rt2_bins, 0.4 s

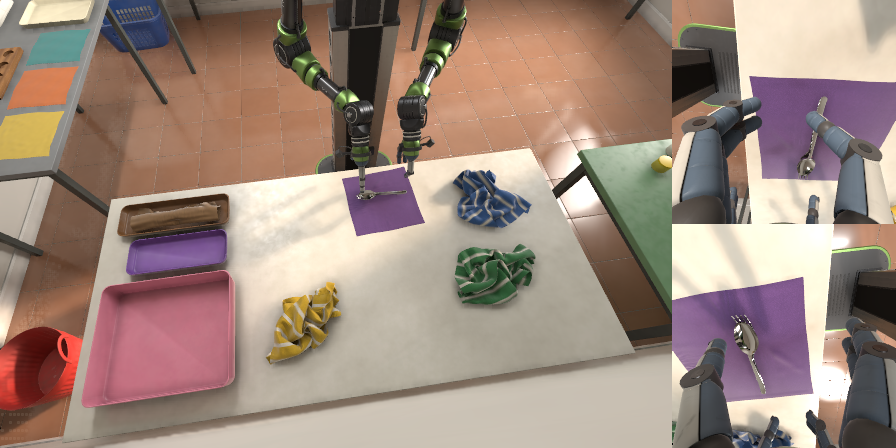R 360 -79 77, 0 0 -100, -100 0 0, 126, tips 0 -75 146, 12 74 147, -12 74 147. L 360 95 76, 0 0 -100, 100 1 0, 49, tips 0 33 146, 12 -33 146, -12 -32 147. Base. Camera 1040 -242 1057, -44 5 -90, 13 99 -1

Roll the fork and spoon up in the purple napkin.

0 129 126 127 128 128 128 0 128 128 128 128 128 128 128 128 128 129 126 128 129 128 128 156 128 128 128 128 128 128 128 128 128 128 129 128
